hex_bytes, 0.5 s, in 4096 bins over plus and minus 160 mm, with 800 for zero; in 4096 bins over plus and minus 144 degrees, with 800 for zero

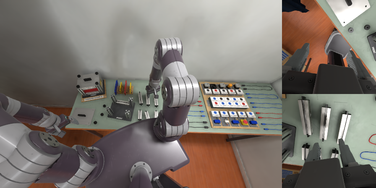R 84 754 419, -3 100 -1, 94 3 34, 47. L -440 669 146, -1 100 1, 79 0 61, 94. Base. Camera 886, 0 87 49, 100 0 0

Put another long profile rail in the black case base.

783A1DADB7F47FB8CF7F97FC8047FE800800800000800800800
